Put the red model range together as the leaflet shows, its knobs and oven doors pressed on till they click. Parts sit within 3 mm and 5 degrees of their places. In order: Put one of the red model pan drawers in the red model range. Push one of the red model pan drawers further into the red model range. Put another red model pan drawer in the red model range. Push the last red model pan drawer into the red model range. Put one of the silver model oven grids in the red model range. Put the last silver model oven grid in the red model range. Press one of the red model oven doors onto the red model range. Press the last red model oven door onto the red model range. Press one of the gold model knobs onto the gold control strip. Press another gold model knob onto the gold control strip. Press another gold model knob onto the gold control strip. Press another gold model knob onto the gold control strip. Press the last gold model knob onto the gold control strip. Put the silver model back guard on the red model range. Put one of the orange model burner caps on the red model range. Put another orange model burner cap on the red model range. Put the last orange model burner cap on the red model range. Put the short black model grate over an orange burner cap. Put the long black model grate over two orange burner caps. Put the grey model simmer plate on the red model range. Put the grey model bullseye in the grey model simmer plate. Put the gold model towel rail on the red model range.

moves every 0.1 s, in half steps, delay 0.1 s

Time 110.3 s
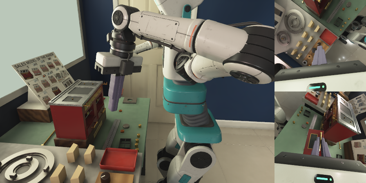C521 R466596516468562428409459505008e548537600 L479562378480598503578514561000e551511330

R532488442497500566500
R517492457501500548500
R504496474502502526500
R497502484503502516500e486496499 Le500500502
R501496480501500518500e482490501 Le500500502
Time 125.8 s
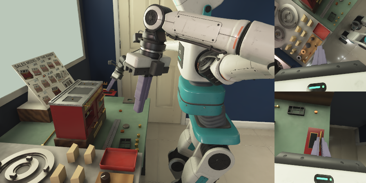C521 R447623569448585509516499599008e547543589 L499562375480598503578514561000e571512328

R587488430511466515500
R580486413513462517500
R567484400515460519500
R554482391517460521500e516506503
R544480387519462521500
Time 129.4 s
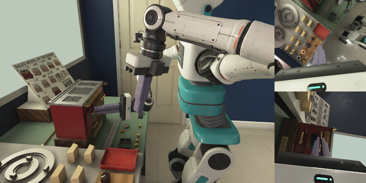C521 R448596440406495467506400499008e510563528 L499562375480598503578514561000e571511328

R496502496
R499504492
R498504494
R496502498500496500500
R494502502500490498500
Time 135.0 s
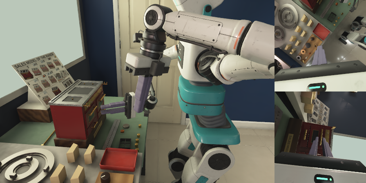C521 R456598445408495462505400499017e512563535 L499562375480598504577514562000e571512328

L498504500506494500500e498520494
L498506500508494501500e496522496
L498506504508496499500e499524492
L498504504510494499500e494526494
R500500500 L496506506512494499500e496528494
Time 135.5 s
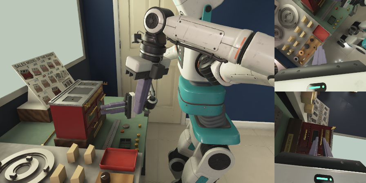C521 R456598445408495462505400499017e512563535 L499563376480597510575509566000e571517326

L495506508512494501500e496532494
L495506512512494499500e490532493
L493506516512496499500e484532495
L491508517510496499500e482532495
L491506519510496497500e478532495
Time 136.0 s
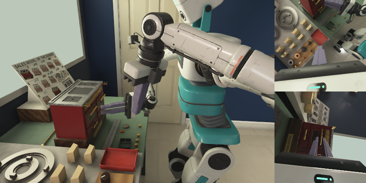C521 R456598445408496462505400499017e512563535 L497565379479596520571500570000e569525324

L491504521510498497500e472526498
L488502523510500497500e472522498
L488502525508500499500e466522498
L488500525506500498500e466516502
L488498525504502498500e464508502
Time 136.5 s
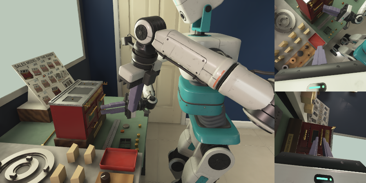C521 R456598445408495462505400499017e512563535 L494566385482594528570492571000e562533324

L488496525502502496500
L488494523
L489494519496500498500
L489492517494500498500e463492510
Re500496498 L489490513494500500500e473476508
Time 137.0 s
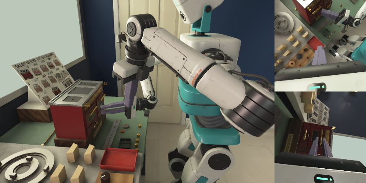C521 R456598445407495462505400499017e512563535 L491564391485595528570491570000e551534325

L489490507492500499500e481472509
L490486505490498501500e481468509
L488484501488496501500e481466509
L490484497488494501500e483470509
L492486493490494499500e489470507
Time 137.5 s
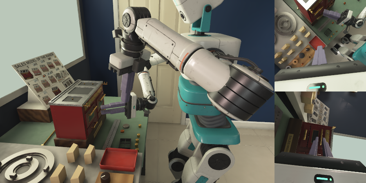C521 R456598445408495462505400499017e512563535 L488561393484597520569497572000e545527327

L493486491490494501500e493470508
L495486490490494501500e498472506
L495486490490494501500e498474506
L495488488492494501500e502474506
L497490488492492501500e504478504
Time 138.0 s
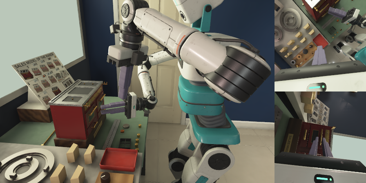C521 R456598445408495462505400499017e512563535 L487557390482598510565504576000e543519330

L497488488492494503500e504484502
L497490490494496502500e504484502
L499494492496496502500e506486502
L498496494498496502500
L500496496498498500500
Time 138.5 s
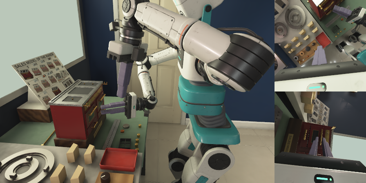C521 R456598445408495462505400499017e512563535 L486555387480598503560510579000e544514330

hold
hold
R512502505497498492521
R525506512493498481500
R543512523488498467500
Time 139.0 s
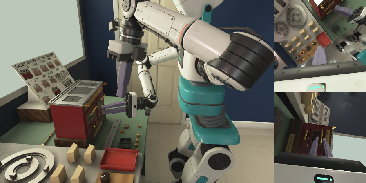C521 R458598446408499462501400501018e512563536 L486554387480598503560510579000e544513331

R558520532485496455500
R568524539482498447500e515478567
R571526543480502440500e519476567
R571528545482508439500e522480562
R571532545484510439500e522478556
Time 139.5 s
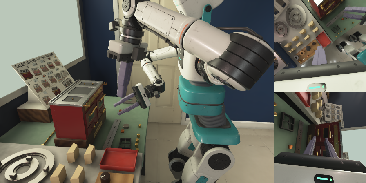C521 R475604456416535459455412517038e516558552 L486554387480598503560510579000e544514331

R569534545484514439500e523478550
R567534545486518439500e523480546
R565536543490520439500e519480537
R561538540492522439500e516478529
R556542536496524442500
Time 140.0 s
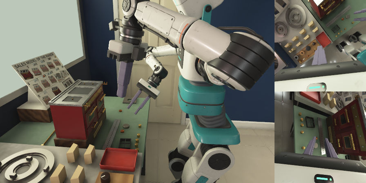C521 R494613468442572463419453536038e522553565 L486554387480598503560510579000e544514331

R552544534500528442500
R542548527502528446500
R533548518503526452500
R520540507504520464500
R508528501504512476500
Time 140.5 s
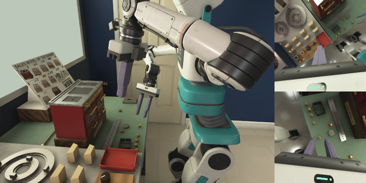C521 R505626475475593474418495557038e523552568 L486554387480598503560510579000e544513331

R502514500501506488500
hold
hold
R500500500
R500502500
R498510498
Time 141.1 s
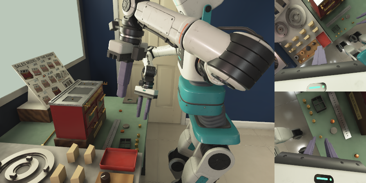C521 R506628475482595475420500560038e522553566 L486554387480598503560510579000e544513331

R494518496
R492530493502500502500
R491540491
R489540489e493516481
R493534491
